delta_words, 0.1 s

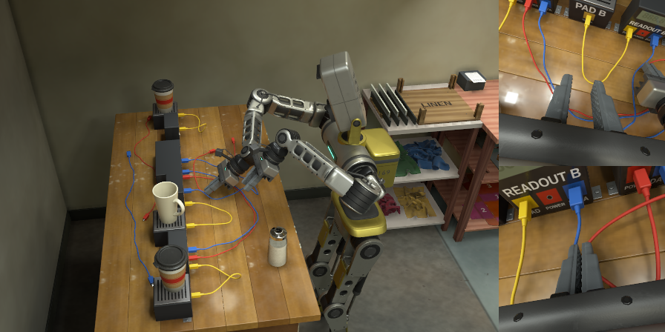R -149 1282 1502, -74 65 -17, -18 5 98, 3. L -6 1124 1346, -61 78 -12, -19 0 98, 24. Base. Camera 2411, 0 61 79, 100 0 0

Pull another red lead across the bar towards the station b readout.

R up 1 tipaway 0 open 23 L right 0
